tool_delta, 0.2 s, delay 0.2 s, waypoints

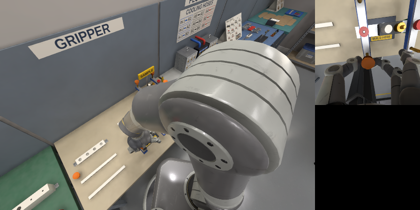R -86 709 236, 4 100 3, 83 -4 55, 32, tips 0 -28 175, 30 96 176, 0 28 177, -30 95 176. Base. Camera 1726, 0 80 59, 100 0 0

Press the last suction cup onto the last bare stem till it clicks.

R500500500500500500517t500491500i500525484m500507500r500527484 B500500500
